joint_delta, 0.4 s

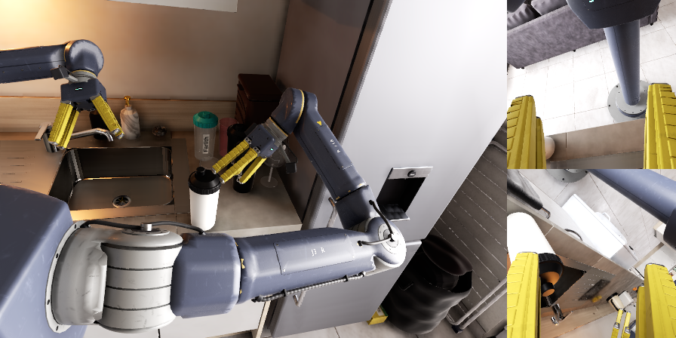R joints 50 71 -27 113 -96 127 131, 397 -357 262, -24 62 -75, -72 41 57, 105. L joints 95 18 -86 87 -69 119 -144, 436 -18 310, -79 -25 -55, -14 96 -24, 110. Camera -223 -329 754, 80 -11 -59, -5 -99 13

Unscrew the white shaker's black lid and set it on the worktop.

R641430373531307576561500 L413534545513601383643501
